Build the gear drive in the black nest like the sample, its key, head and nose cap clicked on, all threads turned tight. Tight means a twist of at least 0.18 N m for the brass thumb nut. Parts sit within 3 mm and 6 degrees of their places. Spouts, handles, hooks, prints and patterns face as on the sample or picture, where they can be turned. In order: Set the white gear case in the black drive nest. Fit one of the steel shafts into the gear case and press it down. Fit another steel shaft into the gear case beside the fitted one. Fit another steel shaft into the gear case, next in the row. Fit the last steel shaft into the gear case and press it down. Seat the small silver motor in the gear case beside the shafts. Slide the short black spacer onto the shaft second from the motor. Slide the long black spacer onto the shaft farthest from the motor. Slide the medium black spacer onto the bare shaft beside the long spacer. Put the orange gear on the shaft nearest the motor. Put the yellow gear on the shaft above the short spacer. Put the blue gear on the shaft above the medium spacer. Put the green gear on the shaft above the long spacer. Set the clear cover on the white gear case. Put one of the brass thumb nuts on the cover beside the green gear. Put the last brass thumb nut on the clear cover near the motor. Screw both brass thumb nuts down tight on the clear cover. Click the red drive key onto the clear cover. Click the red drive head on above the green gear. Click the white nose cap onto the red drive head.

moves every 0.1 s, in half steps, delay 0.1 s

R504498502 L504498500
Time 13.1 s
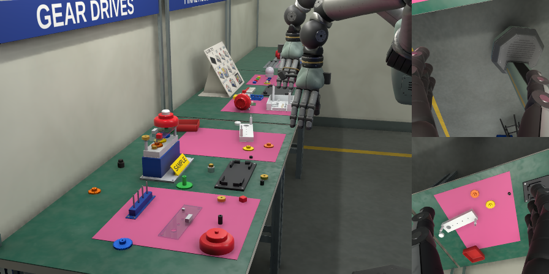C518 R580588679500600500450500413126t500425645i523574647m500574647r477574647e642500721 L575593578500600500549500587126t500576645i523426647m500426647r477426647e624503524

B502503501
B507510505
L500500500 B514519511
B520529516
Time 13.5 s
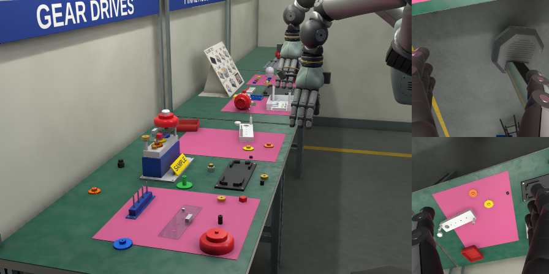C518 R576588676500600500452500412126t500425645i523574647m500574647r477574647e636500718 L573592574499600500548501588126t500576645i523426647m500426647r477426647e621503521

R494502494 B526537519
B530544523
B533548526
B535552527
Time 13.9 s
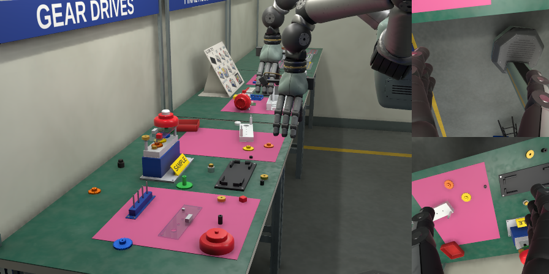C518 R552588657500600500458500409126t500425645i523574647m500574647r477574647e610500703 L555593555500600500542500591126t500576645i523426647m500426647r477426647e609503506

B536554528
B535553528
B534549527
B532546525
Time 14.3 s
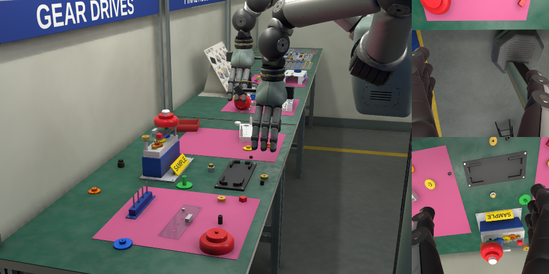C518 R526588631501600500466500406126t500425645i523574647m500574647r477574647e580500683 L538593530500600500534500594126t500576645i523426647m500426647r477426647e596503486

B528541522
B522533517
B517524513
B511515509
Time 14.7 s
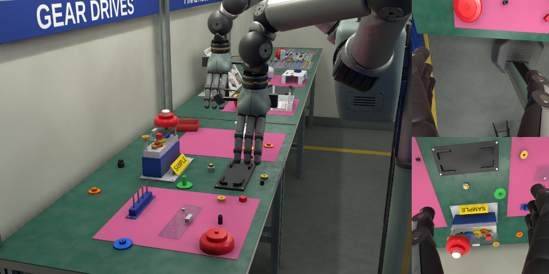C518 R510588613501600500471501404126t500425645i523574647m500574647r477574647e561500669 L527593513500600500528500596126t500576645i523426647m500426647r477426647e588503473

hold
hold
hold
hold
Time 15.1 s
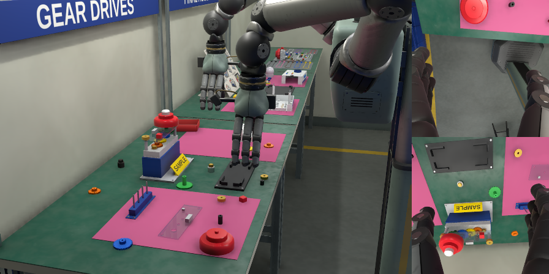C518 R509588613500600500472500404126t500425645i523574647m500574647r477574647e559500668 L528592513500600500528500596126t500576645i523426647m500426647r477426647e587503471

hold
hold
hold
hold
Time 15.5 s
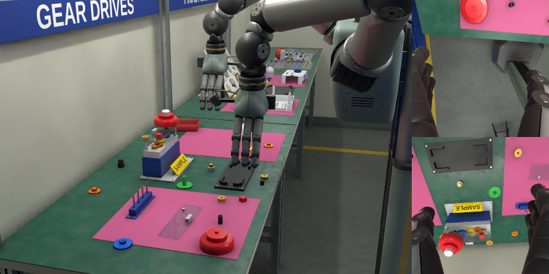C518 R508588612500600500472500404126t500425645i523574647m500574647r477574647e559500667 L527593512500600500528500596126t500576645i523426647m500426647r477426647e587503471

hold
R511508527500512500500t500503500i500497500m500497500r500497500e507494516
R517520551500524500500t500507500i500493500m500493500r500493500e510496542
R522530573500528500500t500510500i500490500m500490500r500490500e509506568
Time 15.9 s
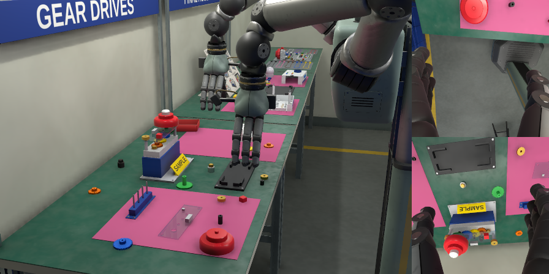C518 R510590617500600500463500407124t500428645i523570647m500570647r477570647e560499672 L527593512500600500528500596126t500576645i523426647m500426647r477426647e587503471

R526536587500526500500t500511500i500490500m500490500r500490500e510516580
R529538595500526500500t500509499i500490499m500490499r500490499e516520585
R529538595500528500500t500507500i500490500m500490500r500490500e520522583
R529536593500528500500t500506500i500489500m500489500r500489500e524524579
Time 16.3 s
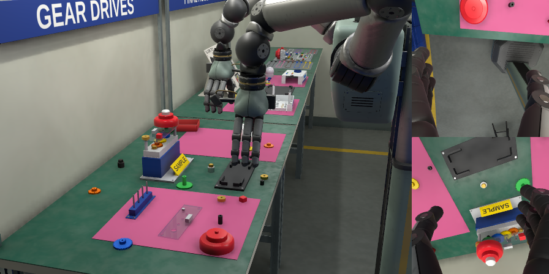C518 R516599637500600500445500417100t500439645i523557647m500557647r477557647e564503690 L527593512500600500528500596126t500576645i523426647m500426647r477426647e587503471

R529536593500528500500t500506500i500495500m500495500r500495500e528524577
R529538593500526500500t500507500i500496500m500496500r500496500e530524571
R527538593500526500500t500508499i500496500m500496500r500496500
R527538593500528500500t500501500i500497500m500497500r500497500
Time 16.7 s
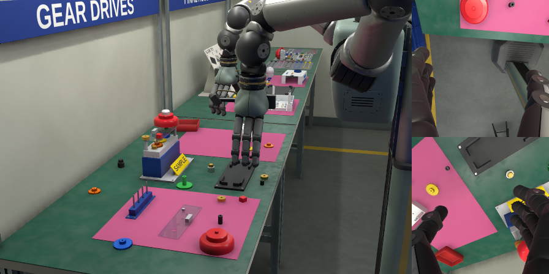C518 R522608657500600500429500430087t500446645i523551647m500551647r477551647e571509707 L527593512500600500528500596126t500576645i523426647m500426647r477426647e587503471

R529536593502528500500t500514500i500490500m500490500r500490500
R529536593502526500500t500499500i500499500m500499500r500499500
R529538593500526502500t500502500
R529538593500528502500t500499499
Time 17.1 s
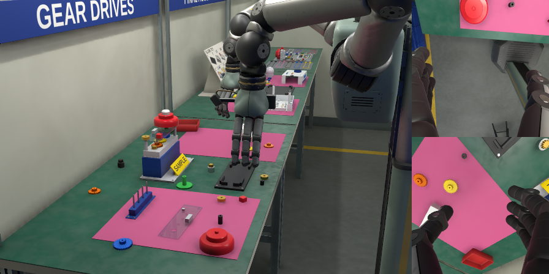C518 R528616678500600500416500446078t500450646i523546647m500546647r477546647e582516722 L527593512500600500528500596126t500576645i523426647m500426647r477426647e587503471

R527536593500528500500
R527538593500526500500
R527538593502526500500
R527538593502528500500e550528534
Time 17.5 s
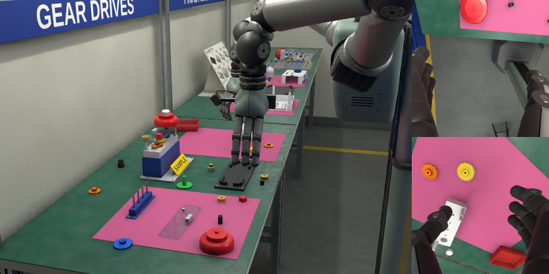C518 R534625698500600500406500465079t500451645i523548647m500548647r477548647e593525732 L527593512500600500528500596126t500576645i523426647m500426647r477426647e587503471

R527538591500528500500e550526530
R529536593500528500500
R527536593500528500500
R526536589502526502500
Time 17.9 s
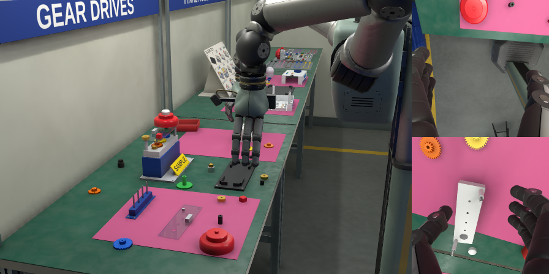C518 R540634719501600499401500486079t500451645i523548647m500548647r477548647e604531738 L527592512500600500528500596126t500576645i523426647m500426647r477426647e587503471

R524536583502526502500e539546520
R519528569500528500500
R519522555500526500500
R509510530502516502500
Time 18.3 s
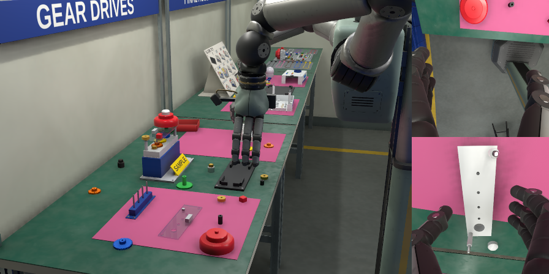C518 R545641734500600500400500506079t500451645i523548647m500548647r477548647e612539742 L527592512500600500528500596126t500576645i523426647m500426647r477426647e587503471

L502500498
R500498498500500500500
hold
hold
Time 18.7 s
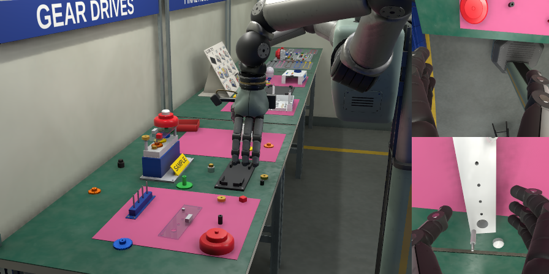C518 R546641735500600500400500509079t500451645i523548647m500548647r477548647e612539742 L527593512500600500528500596126t500576645i523426647m500426647r477426647e587503471

hold
hold
R502496498
R504496498
hold
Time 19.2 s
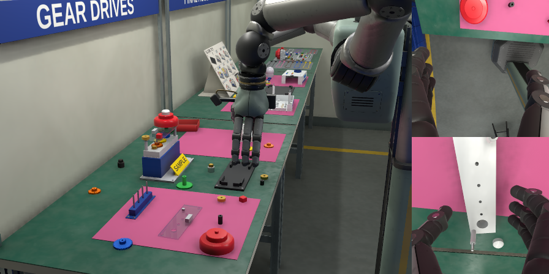C518 R546641735500600500400500508079t500451645i523548647m500548647r477548647e613539742 L527593512500600500528500596126t500576645i523426647m500426647r477426647e587503471

R502498500
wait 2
R500516500
R500534500
R502542502502500500500e490524500
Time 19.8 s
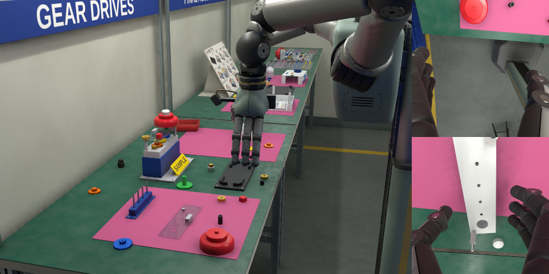C518 R546643735500600500400500508079t500451645i523548647m500548647r477548647e611541742 L527593512500600500528500596126t500576645i523426647m500426647r477426647e587503471

R500540502e486526499
R502536500e488520499
R502530498e490516498
R502518498e496512500
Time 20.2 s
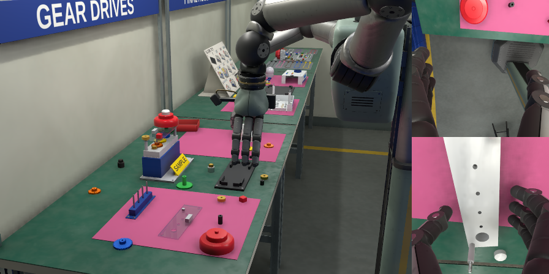C518 R545652736500600501400500508079t500451645i523548647m500548647r477548647e609545742 L527593512500600500528500596126t500576645i523426647m500426647r477426647e587503471

Re498506500
hold
hold
hold
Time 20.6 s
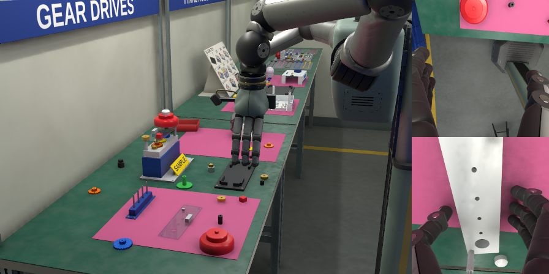C518 R545654736500600501400500508079t500451645i523548647m500548647r477548647e609546742 L527593512500600500528500596126t500576645i523426647m500426647r477426647e587503471

Li500495498r500495498
Li500487494r500487494
Li500481490r500481490
Li500484491r500484491
Li500487491r500487491
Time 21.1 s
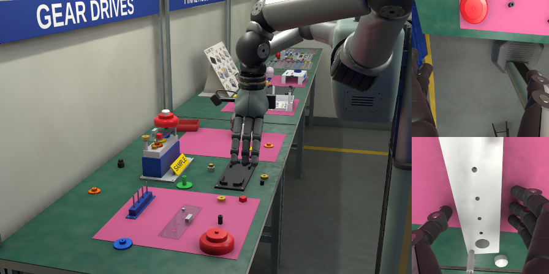C518 R545654736500600501400500508079t500451645i523548647m500548647r477548647e609546742 L527593512500600500528500596126t500576645i523409638m500426647r477409638e587503471

Li500489491r500489491
Li500491493r500491493
hold
Rt500503500i500499500m500499500r500499500
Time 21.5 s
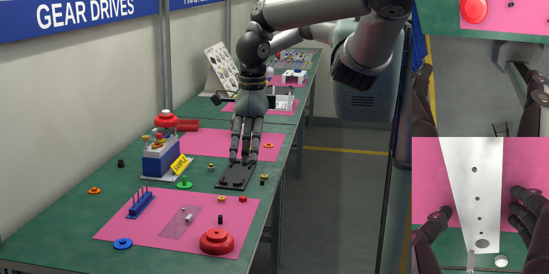C518 R545654736500600501400500508079t500451645i523548647m500548647r477548647e609546742 L527593512500600500528500596126t500576645i523397629m500426647r477397629e587503471

Rt500506500i500495500m500495500r500495500
hold
Ri500495500m500495500r500495500
Ri500495500m500495500r500495500
Rt500504500i500495500m500495500r500495500
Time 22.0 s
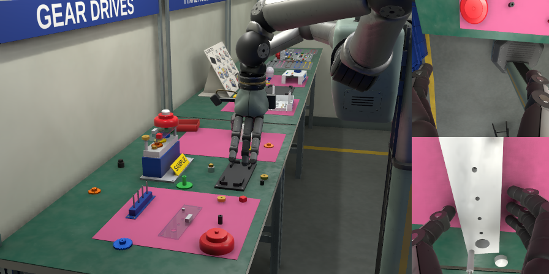C518 R545654736500600501400500508069t500456645i523543647m500543647r477543647e609546742 L527593512500600500528500596126t500576645i523397629m500426647r477397629e587503471

Rt500505500i500495500m500495500r500495500
Ri500495500m500495500r500495500
Rt500505500i500495500m500495500r500495500
Rt500505500i500495500m500495500r500495500
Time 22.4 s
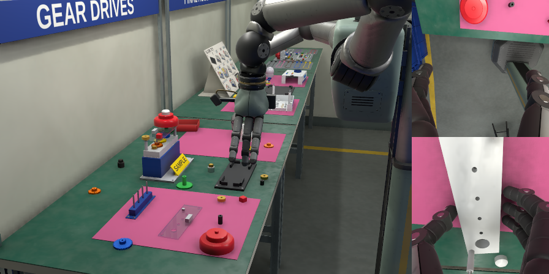C518 R545654736500600501400500508059t500460645i523537647m500537647r477537647e609546742 L527593512500600500528500596126t500576645i523397629m500426647r477397629e587503471

Rt500505500i500495500m500495500r500495500
Rt500499500i500495500m500495500r500495500
Rt500510498i500495499m500495499r500495499
Rt500521495i500491498m500491498r500491498
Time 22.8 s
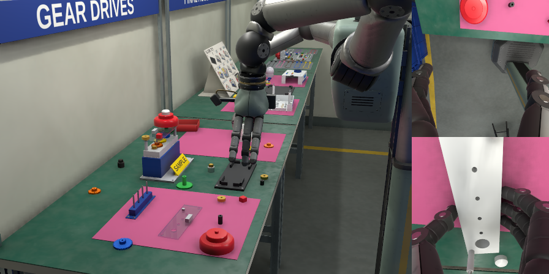C518 R545654736500600501400500508054t500461645i523533647m500533647r477533647e609546742 L527593512500600500528500596126t500576645i523397629m500426647r477397629e587503471

R502496500t500530492i500488497m500488497r500487497
R502488500i500487497m500487497
R502478498500498500500t500529492i500485497m500485497r500485497
R499470486500484500500t500528492
R497466470500470500500
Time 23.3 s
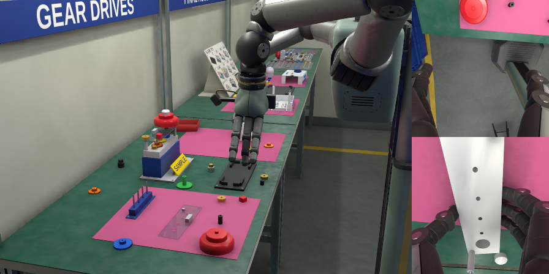C518 R545651735500600501400500506052t500464644i523533647m500533647r477533647e610545742 L527593512500600500528500596126t500576645i523397629m500426647r477397629e587503471

R496474458500464498500
R494484452500464500500
R496490450500464500500
R496494450500464500500
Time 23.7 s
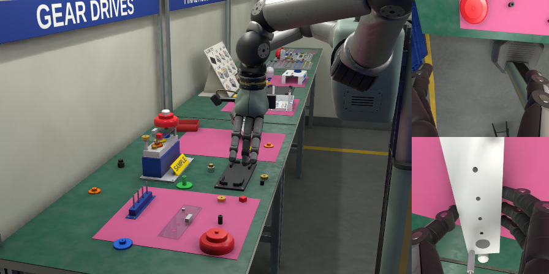C518 R544646726500600501402500479052t500464644i523533647m500533647r477533647e608543741 L527593512500600500528500596126t500576645i523397629m500426647r477397629e587503471

R496496452500464500500
R494496450500462500500e467488488
R494494450500464500500
R493494448498464500500
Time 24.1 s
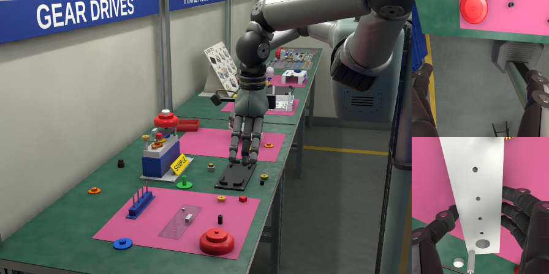C518 R542646715501600501412501453052t500464644i523533647m500533647r477533647e602541739 L527593512500600500528500596126t500576645i523397629m500426647r477397629e587503471

R494496450498464500500
R496496450500464500500
R496496450500464500500
R496496450500464500500
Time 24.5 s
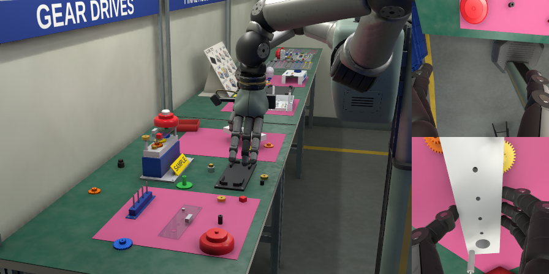C518 R540645704500600501428501430052t500464644i523533647m500533647r477533647e596540737 L527593512500600500528500596126t500576645i523397629m500426647r477397629e587503471

R494496450500464500500
R494494450500464500500e463488480
R496494450498464500500e463490478
R496496452498464500500e465492478
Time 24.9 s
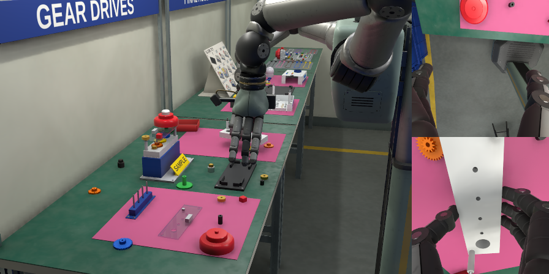C518 R538644693500600501450501413052t500464644i523533647m500533647r477533647e588538733 L527593512500600500528500596126t500576645i523397629m500426647r477397629e587503471

R496496452500464500500
R494496450500464500500
R494496450500466500500
R496496450500464500500
